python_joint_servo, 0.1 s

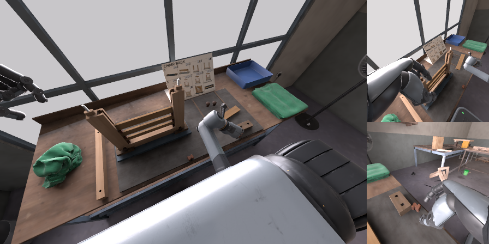R joints -11 -2 4 101 -48 -103 148, 339 -461 117, 25 -49 -84, -87 -48 2, 20, tips 17 21 123, 26 71 125, 6 44 75, -13 40 67. L joints 29 66 19 130 111 -98 42, 411 202 552, -30 -36 -88, -87 48 10, 18, tips 17 -22 124, 26 -71 125, 6 -44 75, -13 -40 67. Torso joints 798. Base. Head -24 55. Camera 116 -29 742, 52 -23 -82, -41 -91 0
right.servo_j([-0.194, -0.031, 0.077, 1.760, -0.844, -1.803, 2.588])
right.gripper.move(0.020)
right.move_thumb(0.017, 0.021, 0.123)
right.move_index(0.026, 0.071, 0.125)
right.move_middle(0.006, 0.044, 0.075)
right.move_ring(-0.013, 0.040, 0.067)
left.servo_j([0.498, 1.151, 0.324, 2.271, 1.930, -1.712, 0.733])
left.gripper.move(0.018)
left.move_thumb(0.017, -0.022, 0.124)
left.move_index(0.026, -0.071, 0.125)
left.move_middle(0.006, -0.044, 0.075)
left.move_ring(-0.013, -0.040, 0.067)
torso.move(0.798)
base.move(0.000, 0.000, 0.000)
head.move(-0.418, 0.960)

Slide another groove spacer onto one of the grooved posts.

right.servo_j([-0.096, -0.018, 0.262, 1.663, -0.673, -1.825, 2.634])
right.move_index(0.025, 0.072, 0.125)
right.move_middle(0.006, 0.043, 0.075)
left.servo_j([0.498, 1.151, 0.323, 2.271, 1.930, -1.712, 0.733])
left.gripper.move(0.019)
base.move(0.000, 0.000, 0.001)
